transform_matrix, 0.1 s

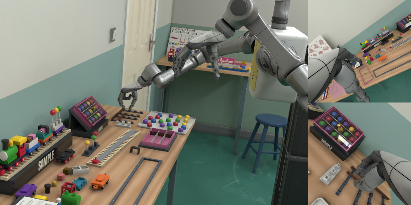R 719 -364 86, 5 2 -100, 100 7 5, 18, tips 16 34 134, 25 68 135, 7 68 135, -11 43 71. L 350 541 506, 0 0 -100, -100 0 0, 104, tips 9 10 133, 25 -112 135, 6 -113 135, -11 -113 131. Base. Camera 324 1904 802, 11 -95 -28, -99 -13 8
right matrix: -0.068 0.996 0.053 0.719 0.998 0.068 0.017 -0.364 0.014 0.054 -0.998 0.086; gripper: 0.018; thumb: 0.016 0.034 0.134; index: 0.025 0.068 0.135; middle: 0.007 0.068 0.135; ring: -0.011 0.043 0.071
left matrix: 0.000 -1.000 -0.002 0.350 -1.000 0.000 -0.001 0.541 0.001 0.002 -1.000 0.506; gripper: 0.104; thumb: 0.009 0.010 0.133; index: 0.025 -0.112 0.135; middle: 0.006 -0.113 0.135; ring: -0.011 -0.113 0.131
base: 0.000 0.000 0.000

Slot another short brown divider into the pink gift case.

right matrix: 0.071 0.996 0.055 0.743 0.997 -0.071 -0.003 -0.382 0.001 0.055 -0.998 0.078; gripper: 0.017; ring: -0.011 0.044 0.071
left matrix: 0.000 -1.000 -0.001 0.350 -1.000 0.000 -0.001 0.541 0.001 0.001 -1.000 0.506
